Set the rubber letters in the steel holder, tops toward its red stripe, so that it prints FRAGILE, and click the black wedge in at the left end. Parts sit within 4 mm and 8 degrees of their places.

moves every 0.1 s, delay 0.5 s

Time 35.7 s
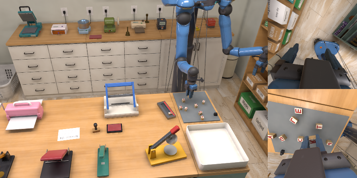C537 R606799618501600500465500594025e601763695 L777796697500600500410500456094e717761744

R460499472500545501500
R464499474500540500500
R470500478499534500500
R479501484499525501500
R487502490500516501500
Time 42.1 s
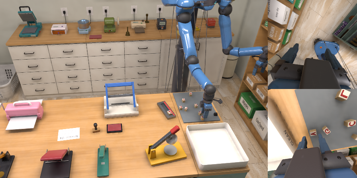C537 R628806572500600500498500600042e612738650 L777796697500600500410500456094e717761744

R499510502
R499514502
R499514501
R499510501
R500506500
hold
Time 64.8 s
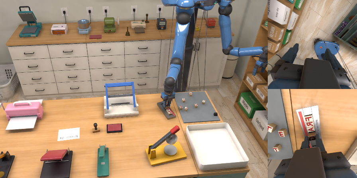C537 R562806599498600504406500465025e587754672 L777796697500600500410500456094e717761744

R500507500
R500506500
R501504498
R501502496
hold
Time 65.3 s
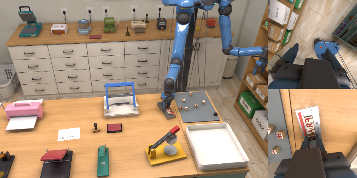C537 R562809598499600501406500465025e587755674 L777796697500600500410500456094e717761744

R500500499
hold
hold
R500500499500500500517
hold
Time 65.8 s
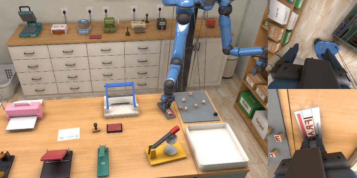C537 R563812597499600501406500465025e587754673 L777796697500600500410500456094e717761744

hold
hold
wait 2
R500498501
R500495501
R500490501
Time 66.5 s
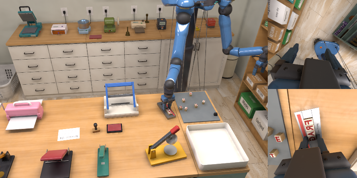C537 R563812597499600501406500465040e587754673 L777796697500600500410500456094e717761744

R500485500
R504483501500498500500
R510482503500497500500
R521485507500494500500
R533489510500490500500
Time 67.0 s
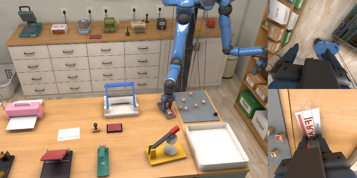C537 R563811597499600501406500465042e587754673 L777796697500600500410500456094e717761744

R543493513500487500500
R551497515500485499500
R556500516500484499500
R557500517500483499500
R557500517500483499500
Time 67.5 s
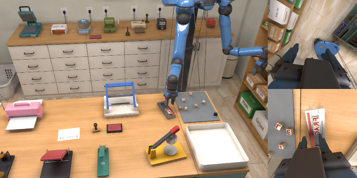C537 R570802599499600501409500458042e589756674 L777796697500600500410500456094e717761744

R557500517500483500500
R558500517500483500500
R557500516500483499500
R553501515500484499500
R548502514500485499500
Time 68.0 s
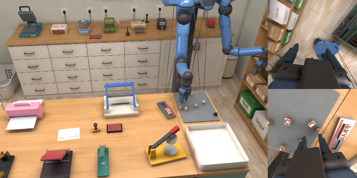C537 R599801607499600500426500433042e598760684 L777796697500600500410500456094e717761744

R537504511501489499500
R525506507501493499500
R514507503500496499500
R506508501500498499500
R501508500
